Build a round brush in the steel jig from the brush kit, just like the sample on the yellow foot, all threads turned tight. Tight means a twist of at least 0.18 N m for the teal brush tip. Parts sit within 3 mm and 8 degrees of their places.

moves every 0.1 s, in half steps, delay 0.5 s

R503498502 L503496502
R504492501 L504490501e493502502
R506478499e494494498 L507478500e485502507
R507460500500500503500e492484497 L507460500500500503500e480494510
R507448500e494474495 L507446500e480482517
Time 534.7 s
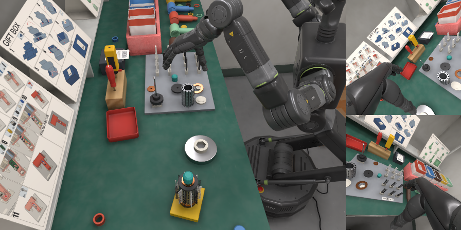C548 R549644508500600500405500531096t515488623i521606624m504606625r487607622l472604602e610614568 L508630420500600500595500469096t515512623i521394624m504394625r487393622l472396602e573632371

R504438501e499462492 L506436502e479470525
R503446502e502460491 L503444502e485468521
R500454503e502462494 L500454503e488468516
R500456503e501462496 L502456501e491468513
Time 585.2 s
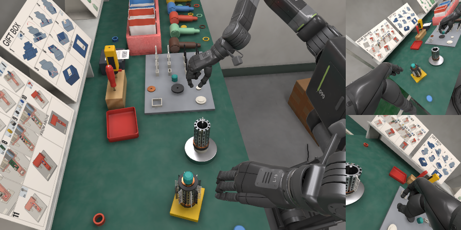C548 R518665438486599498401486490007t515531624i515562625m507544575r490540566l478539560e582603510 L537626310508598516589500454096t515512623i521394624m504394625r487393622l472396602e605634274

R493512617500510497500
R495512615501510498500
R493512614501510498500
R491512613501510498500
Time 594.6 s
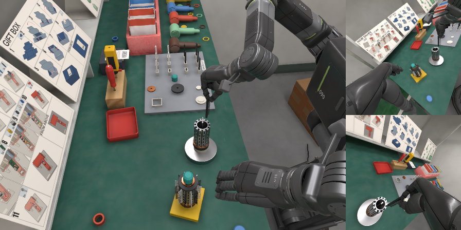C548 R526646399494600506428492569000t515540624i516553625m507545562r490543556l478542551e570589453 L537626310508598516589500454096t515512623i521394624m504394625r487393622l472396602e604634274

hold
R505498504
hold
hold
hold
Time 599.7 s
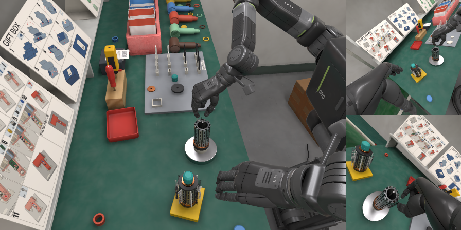C548 R521667401491600498403491478006t515532624i515562626m506543571r490541563l478539557e566601483 L537626310508598516589500454096t515512623i521394624m504394625r487393622l472396602e604634274

R455512616500510500500e528524570
R454510613500510500500e530522564
R455510611500510500500e531524560
R457510612500510500500e530528557
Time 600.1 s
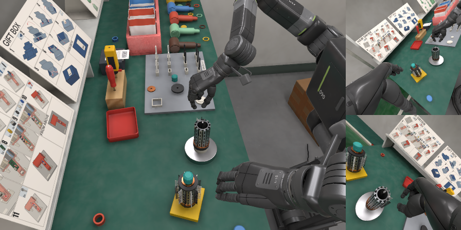C548 R517662411491600498402491481006t515531624i516562626m506544574r490540566l479539560e570600491 L537626310508598516589500454096t515512623i521394624m504394625r487393622l472396602e604634274

R455512616500510500500e531526553
R456510614500510500500
R456510614500510500500
R456510614500510500500
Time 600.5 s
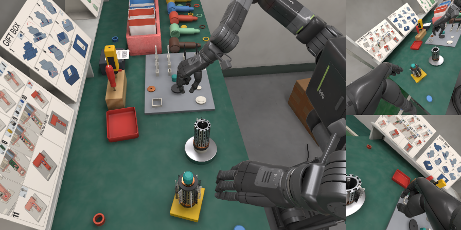C548 R508664430491600498401491487006t515531624i516562626m506544574r490540566l479539560e574604502 L537626310508598516589500454096t515512623i521394624m504394625r487393622l472396602e604634274

R457512612502510501500
R457512612502510501500
R455510611500510500500
R455510611500510500500e504518511
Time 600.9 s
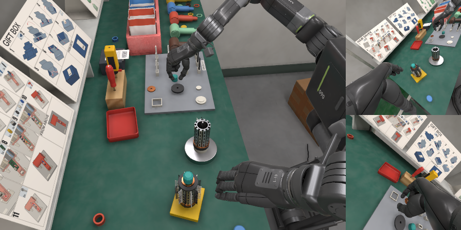C548 R499666452491600499401491493006t515531624i516562626m506544574r490540566l479539560e580609512 L537626310508598516589500454096t515512623i521394624m504394625r487393622l472396602e604634274

R455510611502510501500e501514506
R458512611502510501500e496516502
R462516596499510502500
R471524576499508502500
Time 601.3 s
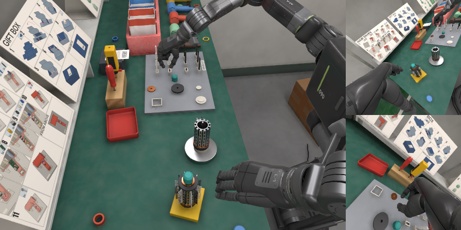C548 R490669474492600500400492500006t515531624i516562626m506544574r490540566l479539560e584615518 L537626310508598516589500454096t515512623i521394624m504394625r487393622l472396602e604634274

R484530543
R495532516502502501500
R502520501502502501500
R503508500
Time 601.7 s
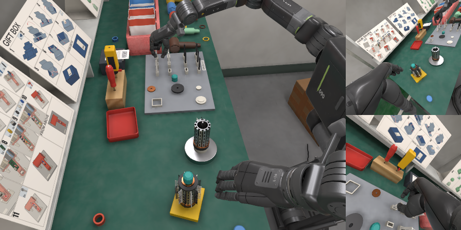C548 R480672498492600500401492507006t515531624i516562626m506544574r490540566l479539560e583620519 L537626311508598516589500454096t515512623i521394624m504394625r487393622l472396602e605634274

hold
hold
hold
hold
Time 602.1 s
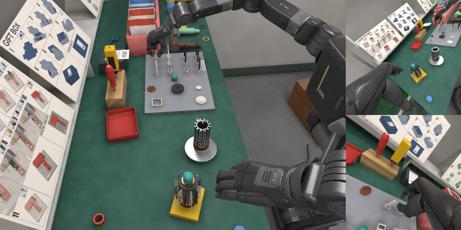C548 R477678504492600501401492509006t515531624i516562626m506544574r490540566l479539560e582623519 L537626311508598516589500454096t515512623i521394624m504394625r487393622l472396602e605634274

R501498498
hold
R501496498
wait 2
R503508500
R504520498t500503500i500497500
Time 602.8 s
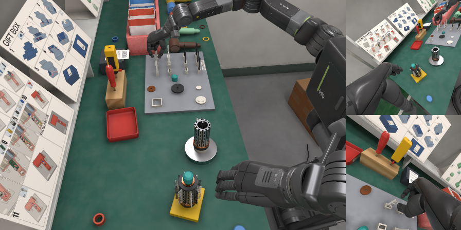C548 R477679504491600501401491510006t515531624i516562626m506544574r490540566l479539560e582623519 L537626311508598516589500454096t515512623i521394624m504394625r487393622l472396602e605634274

R503526500t500505500i500495500
R503524500t500505500i501494500
R503514500t500505500i501494500
R503506500t500505500i501494500
Rt500505500i501495500
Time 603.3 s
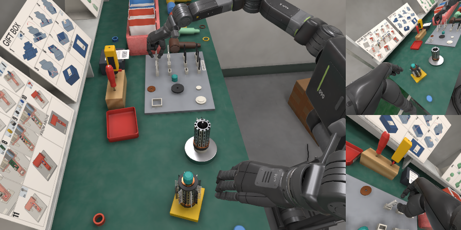C548 R477679503491600501401491510006t515531624i516562626m506544574r490540566l479539560e582623519 L537626311508598516589500454096t515512623i521394624m504394625r487393622l472396602e605634274

Rt500502500i500497499
Rt501505498i501493498l500500499
R502490501t501510496i502489496m500500497r500500497l500500497
R502478501t501513495i502486494
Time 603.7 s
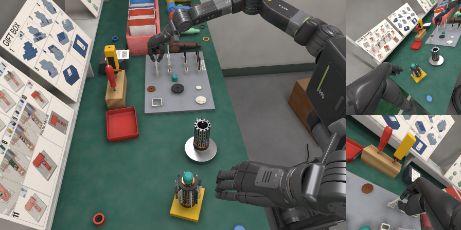C548 R477684503492600501401491510000t515537625i516556626m506544574r490540566l479539560e581625519 L537626311508598516589500454096t515512623i521394624m504394625r487393622l472396602e605634274

R502464497m500500497r500500497l501500497
R506460492t501514495i502486495m500500497r500500497l501501497
R515462473500504500500m500500497
R526464447500510500500m500500497r500500497l500500498e510466497
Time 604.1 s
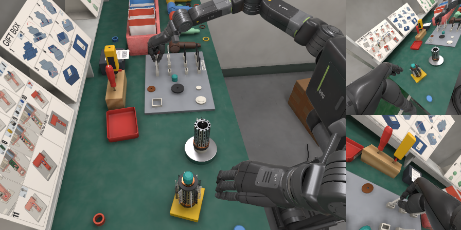C548 R477684503491600501401491510000t515539625i516554626m506544574r490540566l479539560e581625519 L537626311508598516589500454096t515512623i521394624m504394625r487393622l472396602e605634274

R538466421500514500500m500500497r500501497l500500498
R546462404500516500500
R549462397500518500500m500500497r500501498l500501498
R550460395500518500500
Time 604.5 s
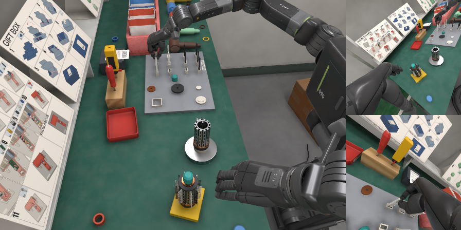C548 R478678502491600501401491510000t515540624i516553626m506544569r490540561l479540555e582622519 L537626311508598516589500454096t515512623i521394624m504394625r487393622l472396602e605634274

R550462395501520498500t502514495m500501498r500501498
R549462397501520498500
R550462395498520499500m500501499r500501499l500501499e475452447
R550462395498518499500e475450439
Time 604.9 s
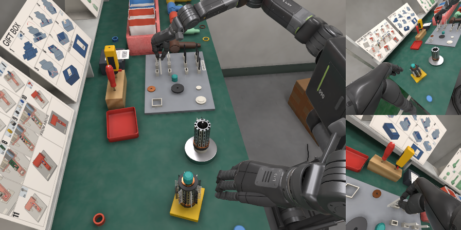C548 R484672489491600501402491518000t515540624i516552626m506544566r490541558l479540553e583617518 L537626311508598516589500454096t515512623i521394624m504394625r487393622l472396602e605634274

R551462396498518499500
R550462398501518498500
R549460397501518498500
R549462397500518500500
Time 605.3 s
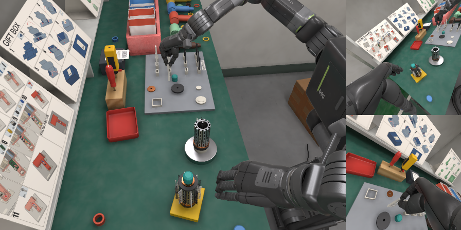C548 R493665468491600503405491531000t515540624i516552626m506545564r490542557l478541552e580609512 L537626310508598516589500454096t515512623i521394624m504394625r487393622l472396602e604634274

R550462395498520499500
R550462398498520499500e487460403
R550462398500518500500
R550462398500518500500
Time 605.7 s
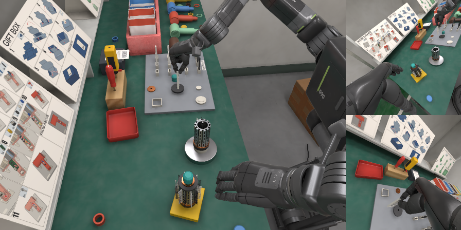C548 R503658448492600504410491543000t515540624i516552626m506545563r490542556l478542551e575600500 L537626310508598516589500454096t515512623i521394624m504394625r487393622l472396602e605634274

R548464401500518500500
R545466409498520499500
R539480424498518499500
R528498449500512500500
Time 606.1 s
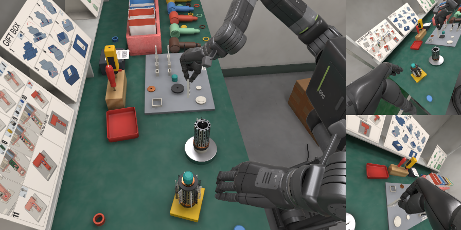C548 R512650427493600505417491554000t515540624i516552626m506545563r490542556l478542551e571592482 L537626310508598516589500454096t515512623i521394624m504394625r487393622l472396602e605633274

R515510473500506500500
R507512490
R503510500
R502508504
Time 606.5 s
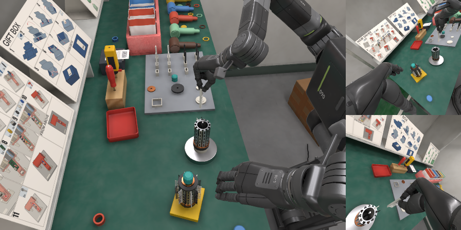C548 R522643407493600506424491565000t515540624i516552626m506545563r490542556l478542551e571587462 L537626310508598516589500454096t515512623i521394624m504394625r487393622l472396602e605633274

R502508504500500500500
R503508502
R502506501
hold
